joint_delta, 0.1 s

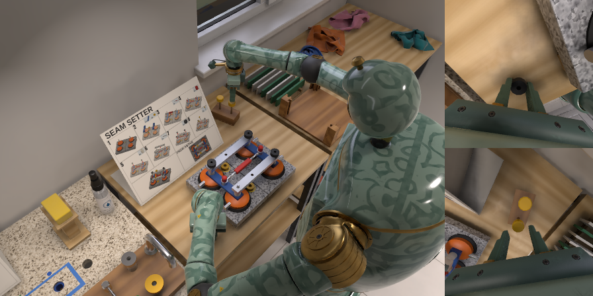R joints 76 36 -66 51 104 -108 16, 601 -376 144, 1 0 -100, 50 -87 0, 41. L joints 52 37 -75 105 86 -104 38, 398 156 21, 0 0 -100, -86 -51 0, 29. Torso joints 366. Base. Camera 114 613 1123, 30 -57 -77, -87 -49 2

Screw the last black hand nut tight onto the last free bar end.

R500500500501500500501500 L534500496533547460571494 B500500500
